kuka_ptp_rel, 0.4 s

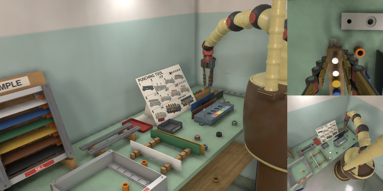R joints 15 76 11 34 0 59 -126, 824 -215 905, -1 1 -100, -94 -35 1, 30. Torso joints 410. Base. Camera -640 997 1483, 86 -40 -33, -44 -89 -7

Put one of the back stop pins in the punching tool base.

PTP_REL {A1 0.01, A2 0.89, A3 -0.11, A4 -0.54, A5 0.00, A6 -0.25, A7 -0.02}
